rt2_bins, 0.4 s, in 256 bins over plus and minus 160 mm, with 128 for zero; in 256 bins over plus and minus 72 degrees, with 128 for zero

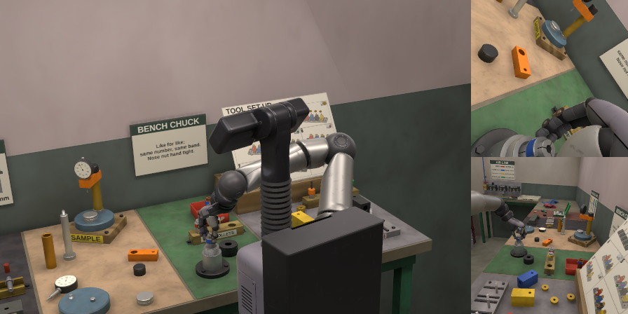R 385 -18 99, 0 0 -100, 100 7 0, 19, tips 12 22 104, 20 52 105, 6 55 106, -8 36 47. Base. Camera -962 700 867, 81 -48 -34, -53 -85 -4

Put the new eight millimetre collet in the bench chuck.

0 128 128 121 128 128 128 241 128 122 131 129 131 129 128 130 129 128 129 128 128 128 128
